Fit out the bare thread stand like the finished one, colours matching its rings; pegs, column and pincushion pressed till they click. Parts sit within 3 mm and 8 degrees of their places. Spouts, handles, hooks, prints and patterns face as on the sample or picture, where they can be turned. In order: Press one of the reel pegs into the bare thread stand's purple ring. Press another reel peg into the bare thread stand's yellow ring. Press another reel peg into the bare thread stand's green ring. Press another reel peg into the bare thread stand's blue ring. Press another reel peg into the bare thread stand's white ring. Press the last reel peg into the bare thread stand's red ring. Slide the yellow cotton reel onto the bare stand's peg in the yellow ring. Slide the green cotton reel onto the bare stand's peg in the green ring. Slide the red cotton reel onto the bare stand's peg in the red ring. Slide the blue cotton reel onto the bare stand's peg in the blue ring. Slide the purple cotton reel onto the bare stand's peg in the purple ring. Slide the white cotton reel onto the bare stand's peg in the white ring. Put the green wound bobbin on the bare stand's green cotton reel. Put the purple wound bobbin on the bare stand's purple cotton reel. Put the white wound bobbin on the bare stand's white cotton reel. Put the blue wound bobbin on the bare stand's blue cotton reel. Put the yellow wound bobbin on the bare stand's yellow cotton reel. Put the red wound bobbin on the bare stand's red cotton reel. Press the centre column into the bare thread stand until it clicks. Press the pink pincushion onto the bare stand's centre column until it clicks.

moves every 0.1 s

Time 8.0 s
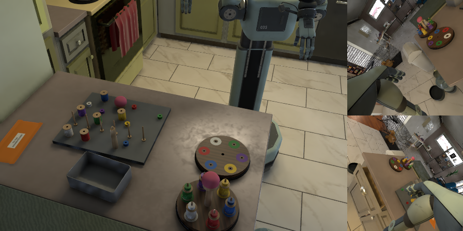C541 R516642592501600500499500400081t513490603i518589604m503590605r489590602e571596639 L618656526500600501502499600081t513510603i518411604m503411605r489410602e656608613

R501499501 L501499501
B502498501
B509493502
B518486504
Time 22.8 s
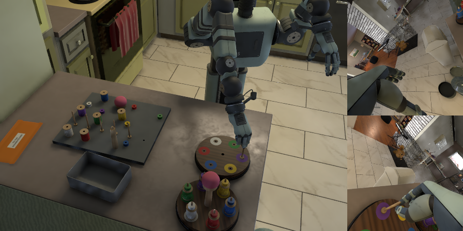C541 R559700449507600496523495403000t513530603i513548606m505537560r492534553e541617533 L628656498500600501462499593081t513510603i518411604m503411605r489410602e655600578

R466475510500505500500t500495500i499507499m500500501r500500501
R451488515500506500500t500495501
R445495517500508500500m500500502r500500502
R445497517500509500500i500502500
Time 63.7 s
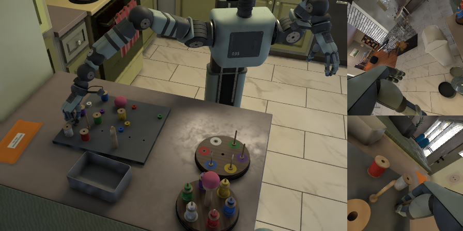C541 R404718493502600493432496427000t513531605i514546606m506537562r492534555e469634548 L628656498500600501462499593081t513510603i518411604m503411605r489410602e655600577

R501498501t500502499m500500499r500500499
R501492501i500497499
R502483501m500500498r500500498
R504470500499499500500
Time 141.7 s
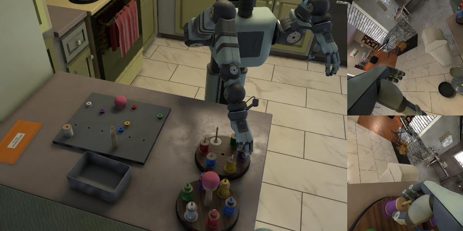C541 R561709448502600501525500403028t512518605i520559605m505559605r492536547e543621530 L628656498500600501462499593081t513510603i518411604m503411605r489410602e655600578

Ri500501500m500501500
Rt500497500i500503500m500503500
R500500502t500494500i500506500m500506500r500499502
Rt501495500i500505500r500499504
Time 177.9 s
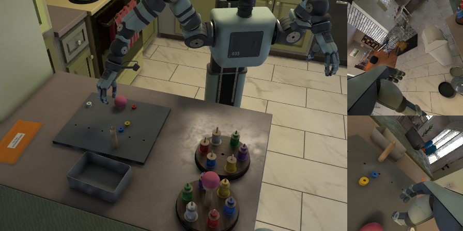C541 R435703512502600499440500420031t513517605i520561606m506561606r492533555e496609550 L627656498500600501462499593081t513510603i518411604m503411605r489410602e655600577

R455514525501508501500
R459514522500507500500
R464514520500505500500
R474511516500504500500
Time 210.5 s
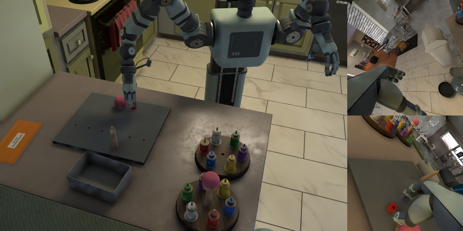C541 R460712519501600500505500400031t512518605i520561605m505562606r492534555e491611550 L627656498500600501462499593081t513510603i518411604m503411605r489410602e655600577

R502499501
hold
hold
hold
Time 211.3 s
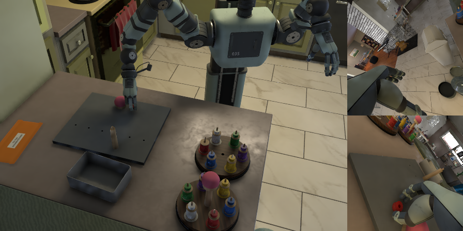C541 R460717519501600500505500400028t512519604i520560605m505560605r492534555e488614549 L627656498500600501462499593081t513510603i518411604m503411605r489410602e655600577

Rt500501500i500499500m500499500r499500500
Rr500500501
R501499501t500499500i500498500m500499500r500500501
Rt500504500i500495500m500495500
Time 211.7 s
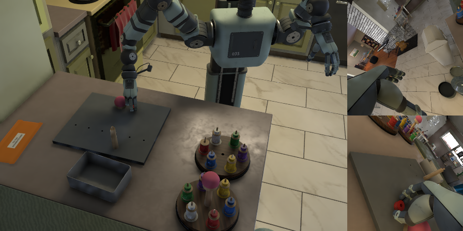C541 R460719519501600500505500400024t513521604i520558605m505558605r491534556e487615549 L628656498500600501462499593081t513510603i518411604m503411605r489410602e655600577

hold
Ri500495500m500495500
Rt500503500i500495500m500495500
Rt500499500i500499500m500495500
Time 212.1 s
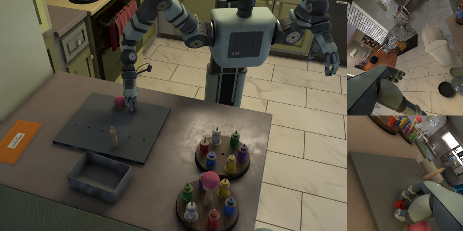C541 R460719519501600500505500400016t513524605i520553606m505553606r491534556e487615549 L627656498500600501462499593081t513510603i518411604m503411605r489410602e655600577

Rt500503499i500499499m500499499
Rt501508498i499497499m500499499r500500498
R501498501
R505491498m500498499r500500497
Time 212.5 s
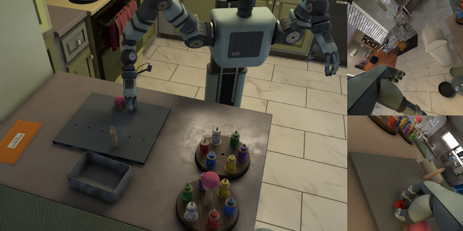C541 R460718519501600500505500400015t513525604i520553606m505553605r491534554e487615549 L627656498500600501462499593081t513510603i518411604m503411605r489410602e655600577

R510484493i499496499m500497499
R522481482r500500498
R532480472500499501500r500500498
R537481467
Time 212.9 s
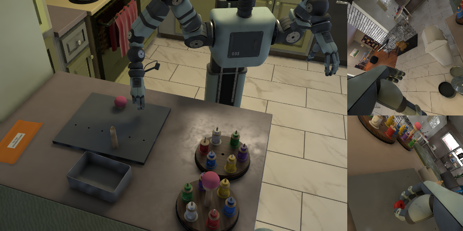C541 R471710510501600500506500400015t513525604i520553606m505553605r491534551e499609547 L628656498500600501462499593081t513510603i518411604m503411605r489410602e655600577

R538482465t500506499r500500498
R538484466
R538485466499499499500
R539484466i500496499r500501499
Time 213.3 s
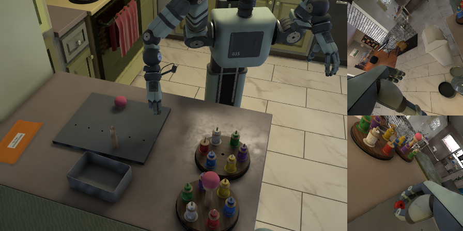C541 R488703494501600500506500400015t513525605i520553606m505553605r492534550e518607543 L628656498500600501462499593081t513510603i518411604m503411605r489410602e655600577

R538484466
R539486466
R539487466
R538487466500499500500r500501499e532508495
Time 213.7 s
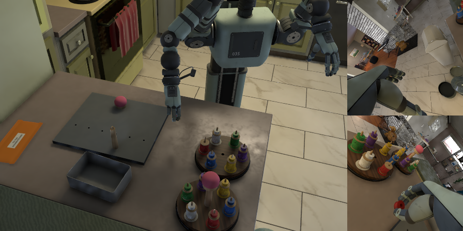C541 R505697478500600501506501400015t512525605i520552605m505553605r491535549e535608542 L628656498500600501462499593081t513510603i518411604m503411605r489410602e655600577

R538487466e523506497
R537489467e511502501
R534490469e502501501
R529492474e499501498
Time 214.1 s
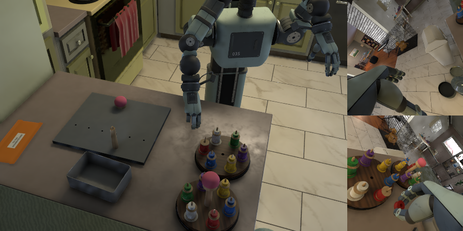C541 R521693464500600501507501400015t512525605i520552605m505553605r491536548e541609542 L628656498500600501462499593081t513510603i518411604m503411605r489410602e655600577

R524494478e496501496
R518497484
R512499489
R507503494
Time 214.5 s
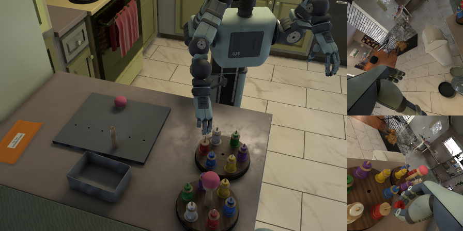C541 R528692457500600501507501400015t512525605i520552605m505553605r491536548e541610540 L628656498500600501462499593081t513510603i518411604m503411605r489410602e655600577

R503507498
hold
hold
R500499502
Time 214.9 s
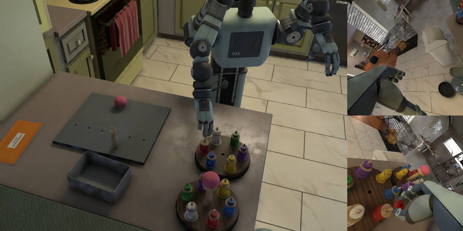C541 R529694456500600501507501400015t512525605i520552605m505553605r491536548e542611539 L628656498500600501462499593081t513510603i518411604m503411605r489410602e655600577

hold
R500501501
R499507501503499498500
R498513501506500496500
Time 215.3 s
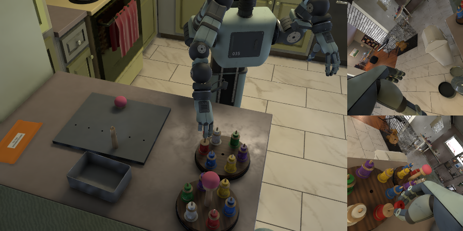C541 R529696456502600504508504400015t512525605i520552605m505553605r491536548e541612538 L628656498500600501462499593081t513510603i518411604m503411605r489410602e655600577

R498514501505500496500
R499511501
R500512501
R500513502
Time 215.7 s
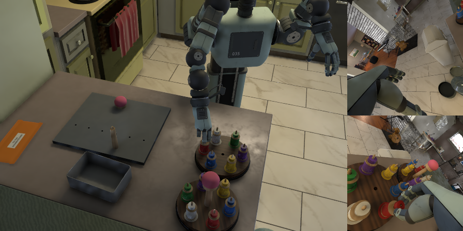C541 R528702456505600507508507401015t512525605i520552605m505553605r491536548e538614534 L628656498500600501462499593081t513510603i518411604m503411605r489410602e655600577

R500511501
R500507501t501505498i499497499m500498499
R500503501t500502500i500499500m500499500
R500501501t500499500i500501500m500501500
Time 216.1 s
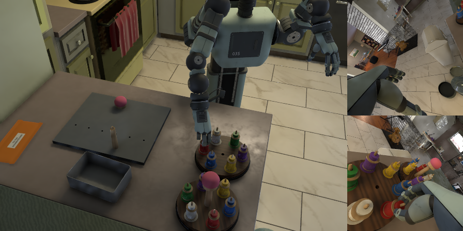C541 R528705456505600507508506400016t512524605i520552606m505553605r491536548e538616533 L628656498500600501462499593081t513510603i518411604m503411605r489410602e655600577

R500501502
Rt500499500i500501500m500502500
Ri500502500
Rt500497500i500504500m500504500
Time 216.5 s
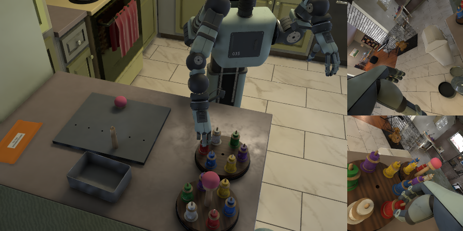C541 R528705457505600507508506400019t512523605i520554605m505555605r491536548e538616533 L628656498500600501462499593081t513510603i518411604m503411605r489410602e655600577

Rt500495500i500508500m500507500r500499502
R500500501t500496500i500508500m500508501r500499504
Ri500505500r500498505
Rt500501500i500499500r500499504
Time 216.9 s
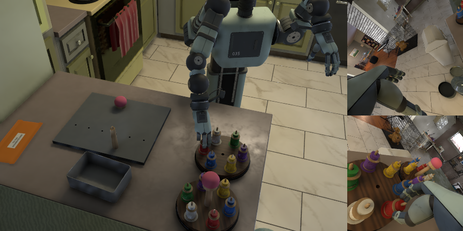C541 R528705457505600507508507401031t512519605i520562605m505562606r492534552e538616533 L628656498500600501462499593081t513510603i518411604m503411605r489410602e655600577

R500493501t500498500i499500500m500501500r500499503
R500484501m500499500r500500502
R494474502499501501500i500501500
R486465503499503501500r500500501
